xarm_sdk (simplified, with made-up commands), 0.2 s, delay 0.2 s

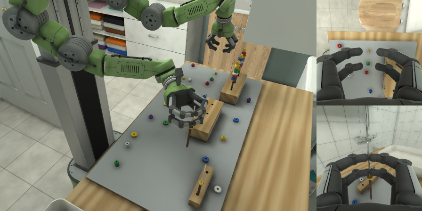R 582 -239 207, 71 -70 -4, -71 -71 0, 0, tips 18 -8 130, 18 6 129, -18 7 130, -18 -7 130. L 498 334 149, 0 29 -96, 100 0 0, 26, tips 18 21 131, 18 -21 131, -18 -21 131, -18 21 131. Base. Camera 713 -689 649, -36 68 -64, 88 47 0
right.set_servo_cartesian([582.5, -238.6, 207.3, -179.0, -87.5, -45.8])
right.set_gripper_position(0)
right.move_thumb(18.4, -8.3, 129.7)
right.move_index(18.4, 6.4, 129.5)
right.move_middle(-18.4, 7.2, 130.2)
right.move_ring(-18.4, -7.2, 129.7)
left.set_servo_cartesian([498.2, 333.8, 149.1, 179.8, -17.0, 89.9])
left.set_gripper_position(175)
left.move_thumb(18.4, 21.0, 130.6)
left.move_index(18.4, -20.9, 130.8)
left.move_middle(-18.4, -20.9, 130.8)
left.move_ring(-18.4, 20.9, 130.8)
base.move(0.0, 0.0, 0.0)

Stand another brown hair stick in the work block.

right.set_servo_cartesian([534.8, -161.3, 223.7, -191.8, -89.0, -28.5])
right.move_thumb(18.4, -4.6, 127.6)
right.move_index(18.4, 0.6, 126.5)
right.move_middle(-18.4, 0.0, 126.1)
right.move_ring(-18.4, -0.3, 126.0)
left.set_servo_cartesian([498.5, 333.7, 149.1, 179.8, -17.0, 89.9])
left.set_gripper_position(177)
left.move_thumb(18.4, 21.1, 131.0)
base.move(0.0, 0.1, 0.0)
